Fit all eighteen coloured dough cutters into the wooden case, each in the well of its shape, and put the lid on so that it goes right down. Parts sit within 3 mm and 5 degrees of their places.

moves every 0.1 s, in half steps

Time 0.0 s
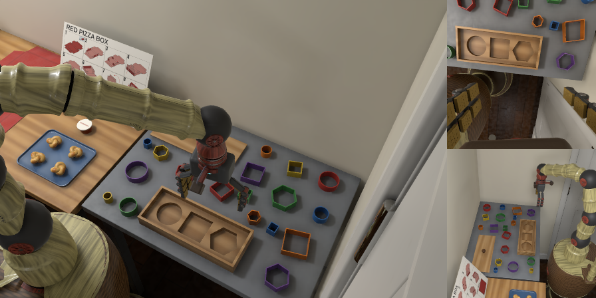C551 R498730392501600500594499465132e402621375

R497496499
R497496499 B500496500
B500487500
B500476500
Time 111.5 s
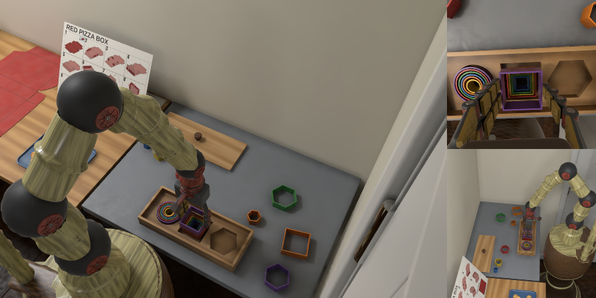C551 R483794417500600500587500451069e445634380

R499500498
R498502496
R498506496
R499508498
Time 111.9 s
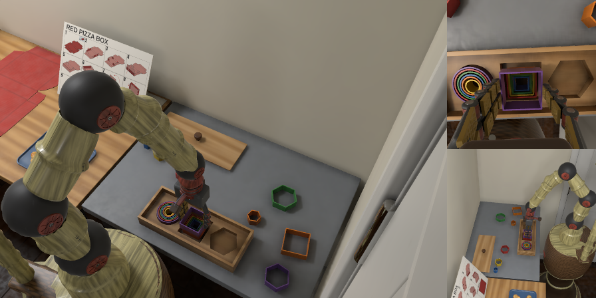C551 R483795417500600500587500451069e446634381

R499510498
R499508498
R499508498
R499508498
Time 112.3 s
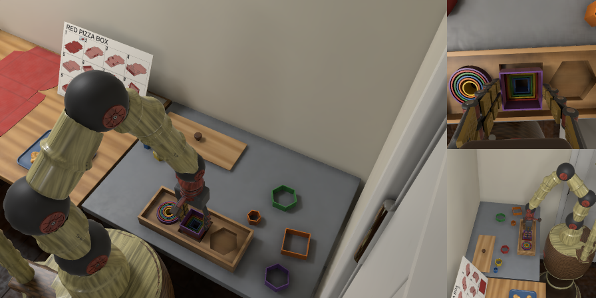C551 R482797417500600500587500451069e447635382

R499508498
R499508498
R499508498
R499508498
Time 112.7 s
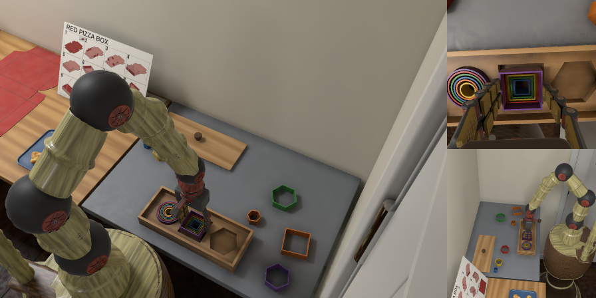C551 R482800417500600500587500451069e449637384

R499508498
R499510498
R499510498
R499508498
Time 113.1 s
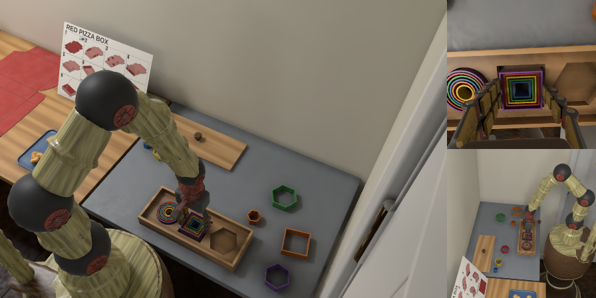C551 R482803417500600500587500451069e451638385

R499504498
R499502498
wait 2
R499498498500500500510
R499498498500500500508
hold
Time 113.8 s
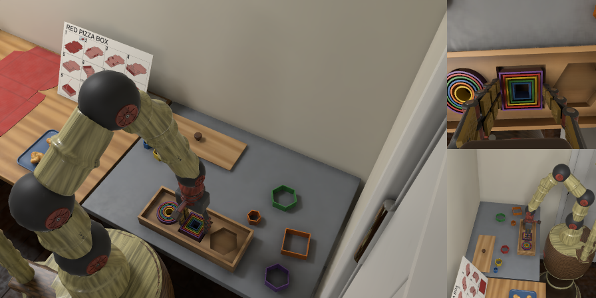C551 R482803417500600500587500451069e451639386

hold
hold
hold
R499494498
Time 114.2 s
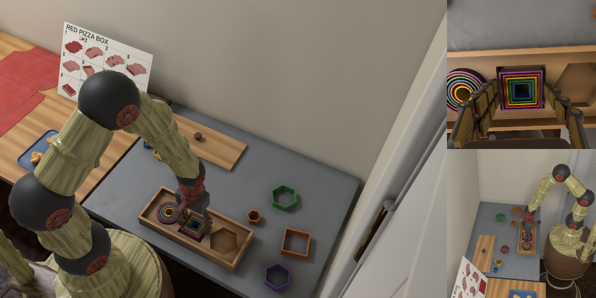C551 R482803417500600500587500451077e451639386

R501472497
R505450497
R537442493500498500500
R572448485500494500515
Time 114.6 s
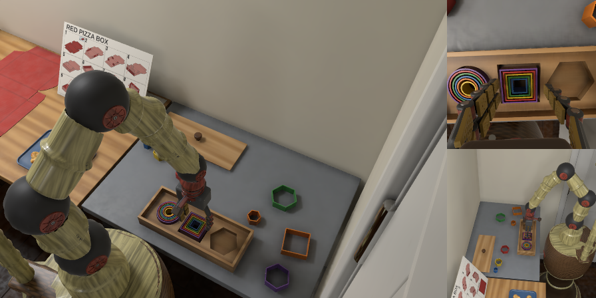C551 R485795416501600501587500451077e448635381

R598466483500490500500
R608486481498490501500
R613498481498490501500
R612498479499490498500
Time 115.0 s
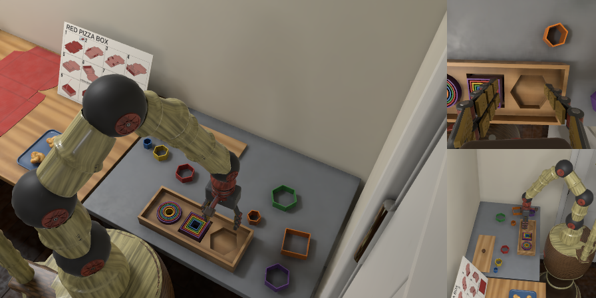C551 R507791412499600501591501458081e457636380

R611498478499490498500
R608498477499490498500
R611498478499490498500
R609498479498490496500
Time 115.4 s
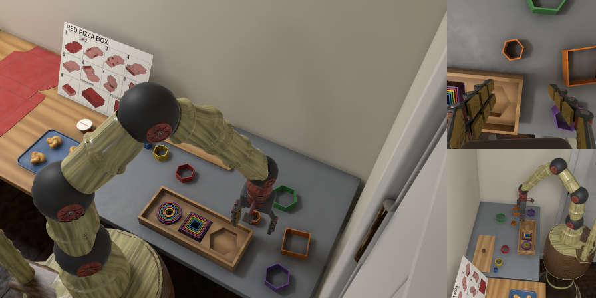C551 R531791408499600501594502465092e471641380

R610498480498490496500
R607500480498490496500
R603506480501492497500
R591514482501492497500
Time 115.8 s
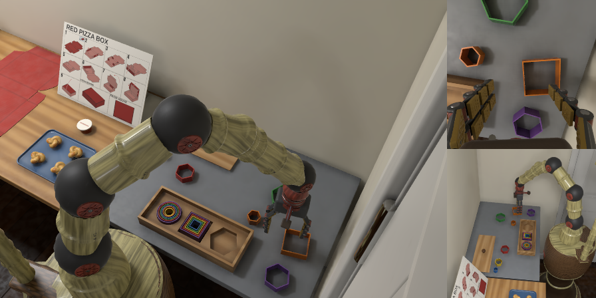C551 R554792404499600500596501471092e485648379

R559524488
R528530493
R505520497
R497506499
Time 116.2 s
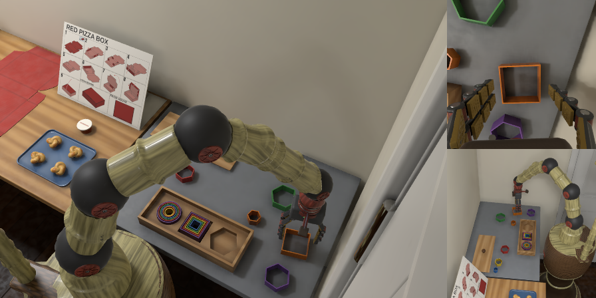C551 R563797402499600500596501473092e492654380

hold
hold
R496516497
R495532498
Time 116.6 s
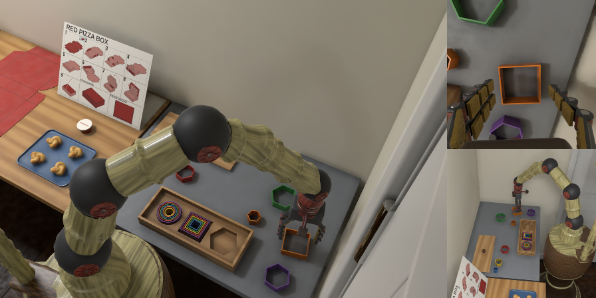C551 R563799402500600500596500473092e492655380

R495536498
R497526499500500500482
R496514497
R497502499
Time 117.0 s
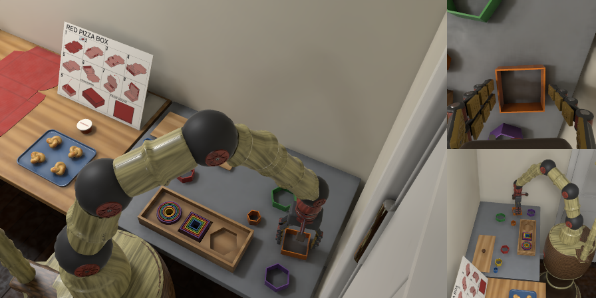C551 R563805402499600500596501473092e495658381

R497498499
hold
hold
hold
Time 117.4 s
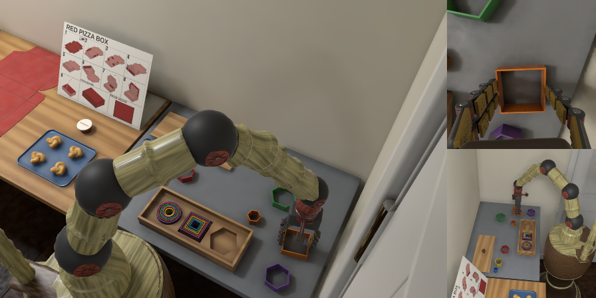C551 R563806402500600500596500473080e495659381

hold
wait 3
R496496500
hold
hold
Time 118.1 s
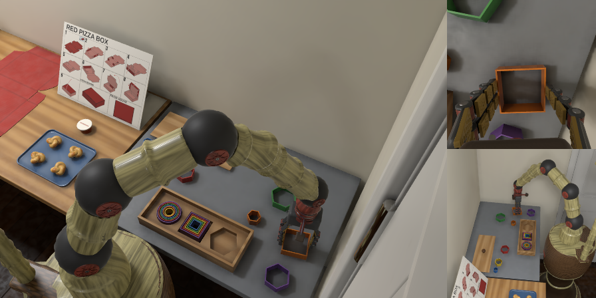C551 R562806402500600500596500473079e495658381

hold
R497470499
R495442498
R476420502499502498500
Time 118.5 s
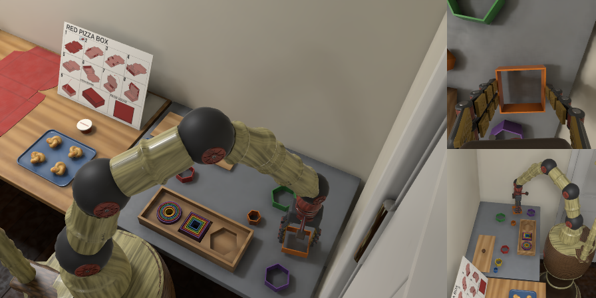C551 R562800402500600500596500473079e492655380

R448420506500506500500
R421438514500508500500
R400466517501508502500
R389488518501510502500
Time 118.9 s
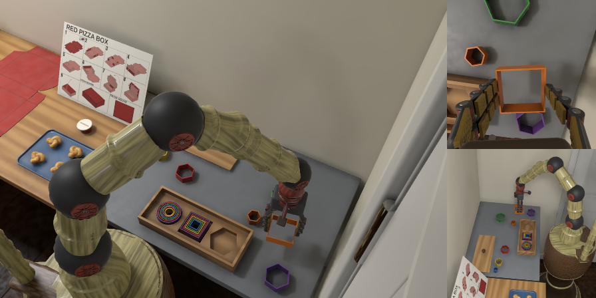C551 R544788405501600500595499467079e474642379

R389496518501510502500
R389498518499510503500
R389498518499510503500
R389496518501510502500
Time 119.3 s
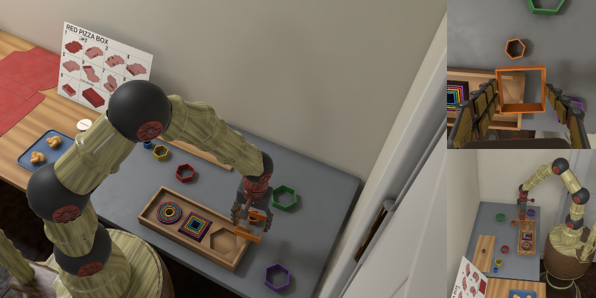C551 R524788409501600500592499461079e464637379

R387496519501510502500
R386496517501510502500
R389498518501510502500
R391502517502510504500
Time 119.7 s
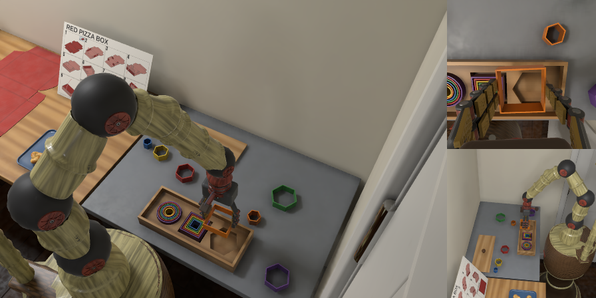C551 R500787414502600500589499454079e450633378

R400506517502508504500
R423516510
R451524506501502502500
R477522504
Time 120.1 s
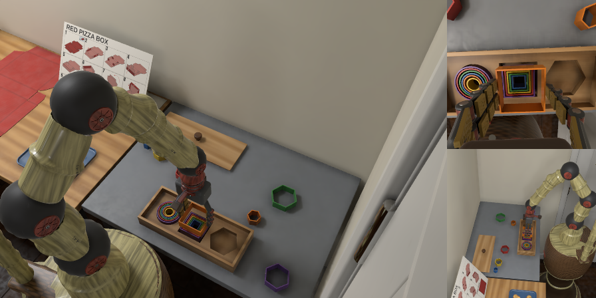C551 R483791417501600500587499451079e444633379

R493514499
R499506498
R499502498
hold
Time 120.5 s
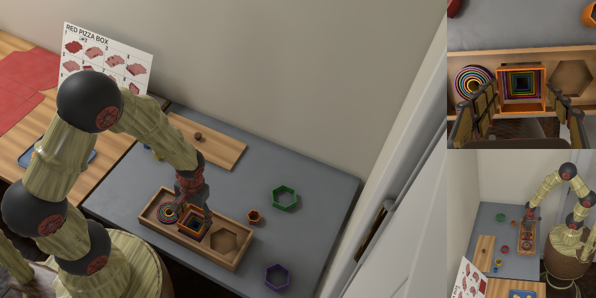C551 R482794417500600501587500450079e445634380

hold
hold
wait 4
R501498497
hold
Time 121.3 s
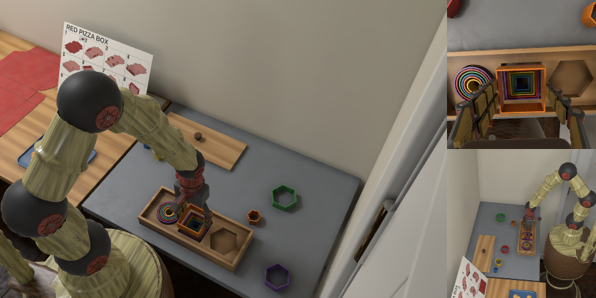C551 R482794417500600501587500451079e445634380

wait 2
R499498498
R501502497
R501506497
R499508498
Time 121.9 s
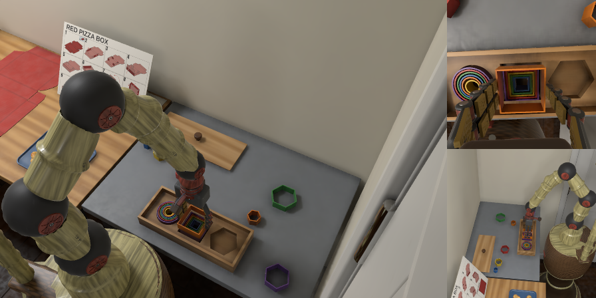C551 R483795417500600501587500450079e446634381

R499508498
R499508498
R499510498
R499510498
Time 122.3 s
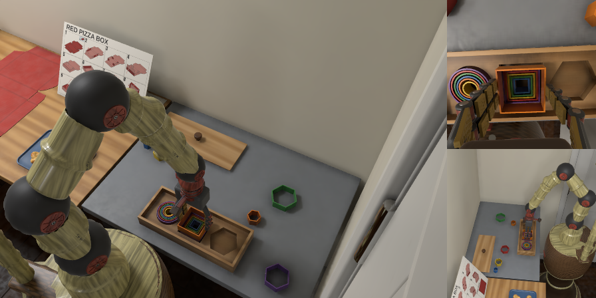C551 R482798417500600500587500450079e448636382

R499508498
R501508497
R501508497
R499506498
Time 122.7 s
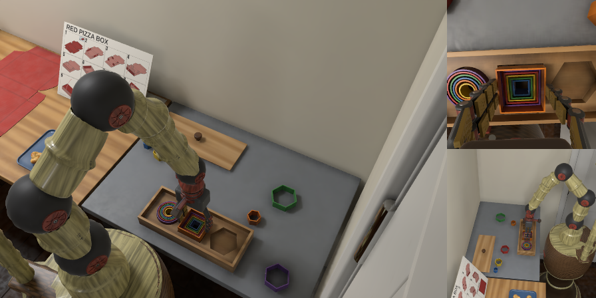C551 R483800417500600501587500450079e449637384

hold
hold
hold
R499500498
R499504498
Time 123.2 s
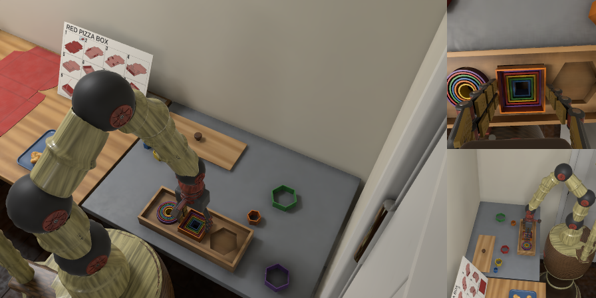C551 R483801417500600501587500450079e450637384

R499508498
R499508498
R499508498
R499506498
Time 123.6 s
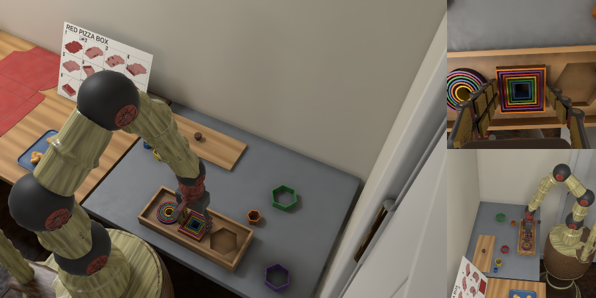C551 R483803417500600500587500450079e451639386

hold
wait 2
R499498498500500500510
R499498498500500500508
hold
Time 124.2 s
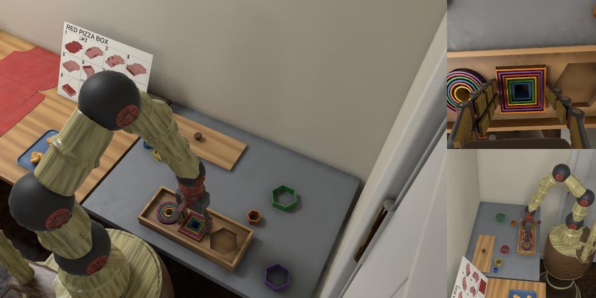C551 R483804417500600500587500450079e452639386

hold
hold
hold
R499486498
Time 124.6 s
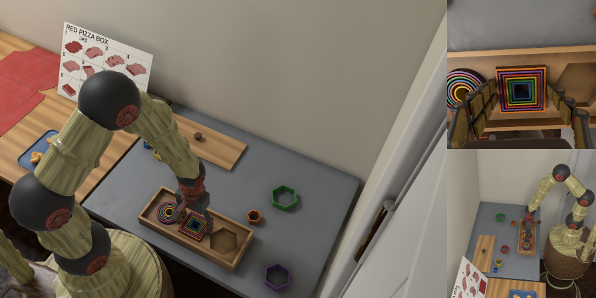C551 R483804417500600500587500450087e451639386

R500464500
R492446514500502500500
R477442540500508500500
R463454569500512500460
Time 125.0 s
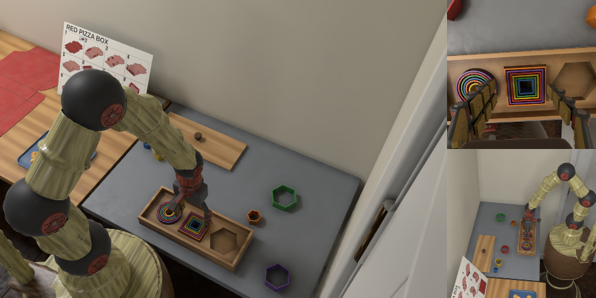C551 R480794421501600501586500448087e445634382

R454474587500514500460
R452490595501514502460
R451498593501514502500
R450498592501516502500
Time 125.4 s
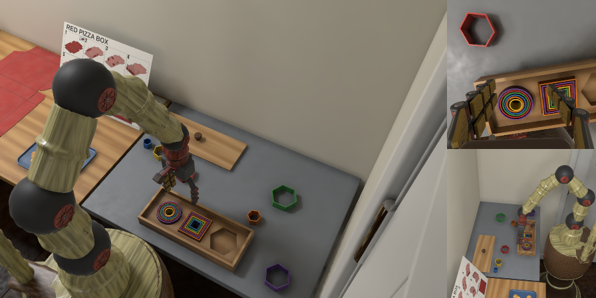C551 R470791440501600500580499440085e441635390

R450498592501516502460
R449498594504516503463
R449498594504516503500
R451498593501516502500
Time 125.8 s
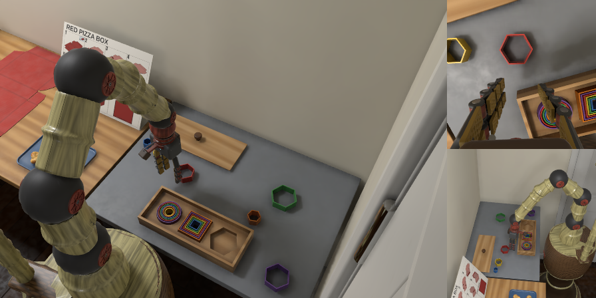C551 R459791460501600500572499430053e438638401

R451498593501514502500
R451498593503514501500
R451498593503516501500
R451498593504516503500
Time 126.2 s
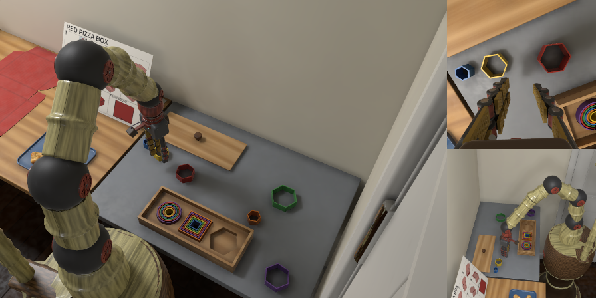C551 R449791481501600499564499423042e434642413

R451500593502516504500
R454504590501514502500
R457508583503510501500
R466516562503506501500
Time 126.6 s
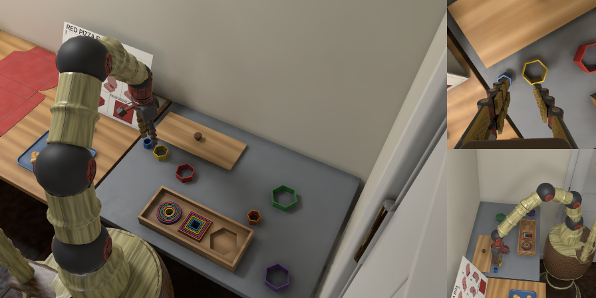C551 R438792500500600499556499417042e430649425

R481524536503504501500
R495524512
R502512499
hold
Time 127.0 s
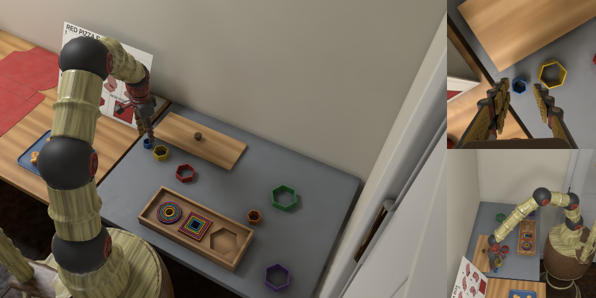C551 R436797506500600500554499416042e429654430

R501496497
hold
R497506499
R491522500
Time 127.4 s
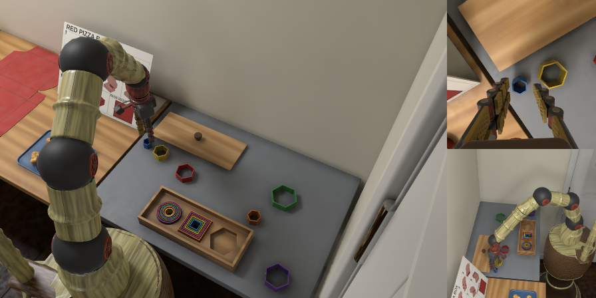C551 R435797506500600500554500416042e429654430

R488532500
R493530499
R499520498500500500482
R503510496
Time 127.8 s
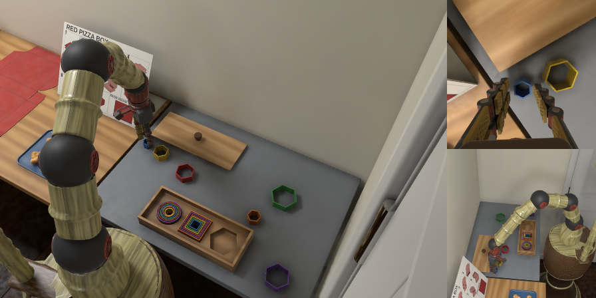C551 R434804506500600499554499416042e428658434

hold
hold
hold
hold
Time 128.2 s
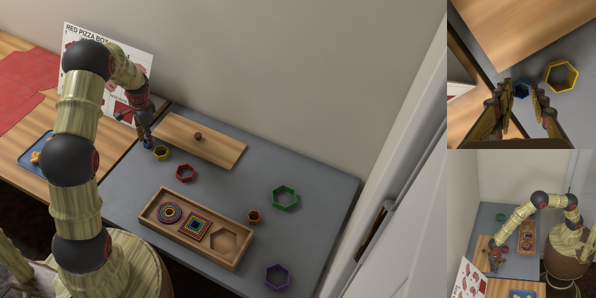C551 R434804506500600500554500416030e428658434

hold
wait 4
R503496496
hold
hold
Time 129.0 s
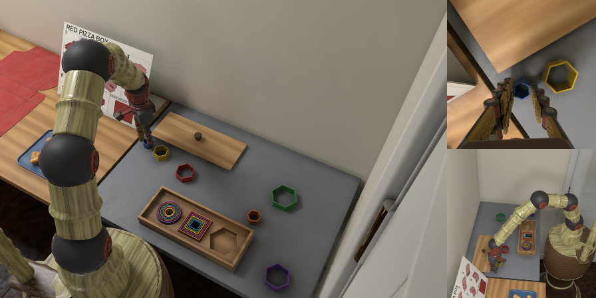C551 R434804506500600500554500416029e428658434

hold
R501472497
R502444495
R513422482
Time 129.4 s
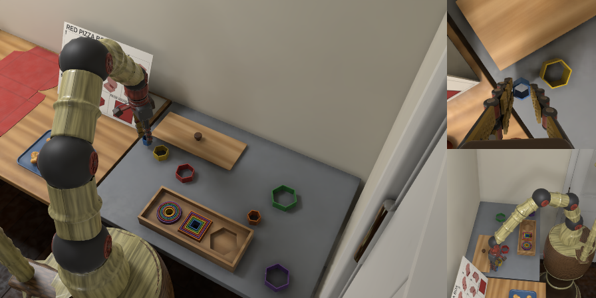C551 R434797505500600500554500416029e428655431

R527418462
R543438437
R556466419
R563488411498502501500
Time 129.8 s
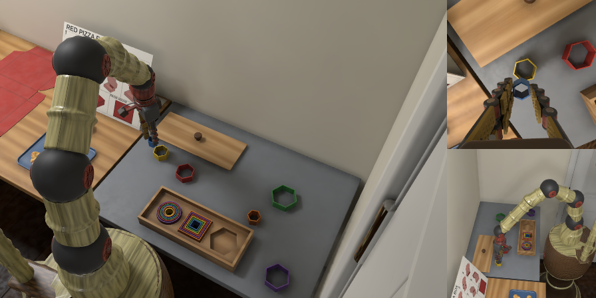C551 R444786491500600501554501416029e431644418

R564494412
R562498409
R562498409499500498500
R563498408
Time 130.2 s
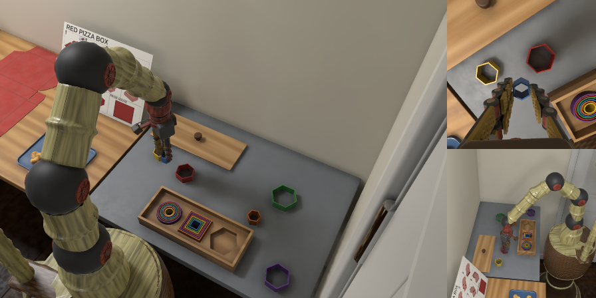C551 R457786473499600501553501415029e436639407

R562498406499502498500
R563498408
R563498408
R563500408
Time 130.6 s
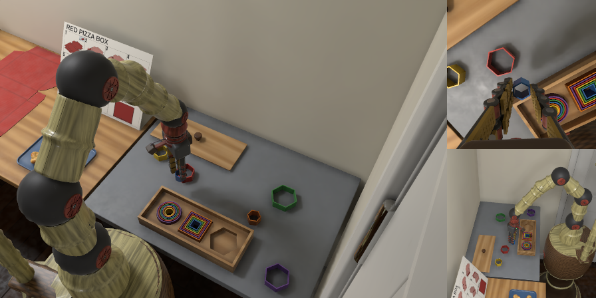C551 R471786453500600501553501415029e441635396

R562500409
R563498411
R563496411499502498500
R563498408
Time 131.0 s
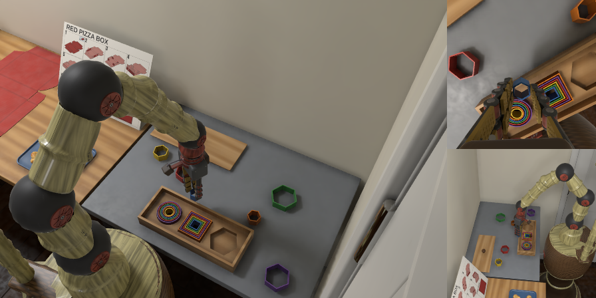C551 R484786435500600502552502415029e444633386

R563498408
R563500411496502497500
R561500412
R559502413
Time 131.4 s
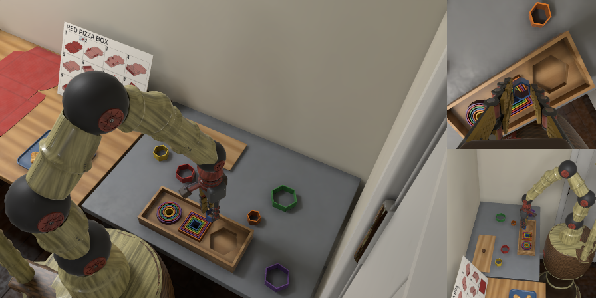C551 R497787416500600501551501414029e448632379

R556506419
R543516437
R528524459
R512522480
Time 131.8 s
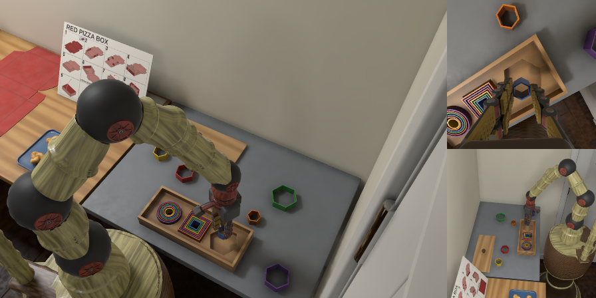C551 R506791404500600501551500414029e454634375

R502514495499500498500
R497506499
hold
hold
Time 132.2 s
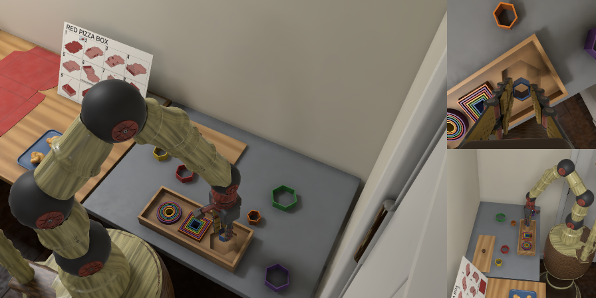C551 R506792404501600500551500414029e456635376

R499498498
hold
hold
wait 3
R496496500
